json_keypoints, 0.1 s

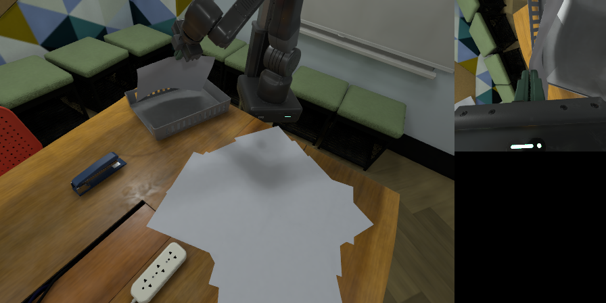R 157 -427 996, -56 -32 -77, 66 38 -64, 2. Camera 930 -411 1370, -64 17 -74, 15 98 10
{"arm": {"points": [223.4, -388.4, 1087.7, 149.6, -431.2, 1002.6, 163.9, -422.9, 988.8]}}

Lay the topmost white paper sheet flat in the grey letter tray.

{"arm": {"points": [235.9, -381.8, 1050.1, 163.3, -423.5, 963.5, 176.7, -415.7, 950.8]}}
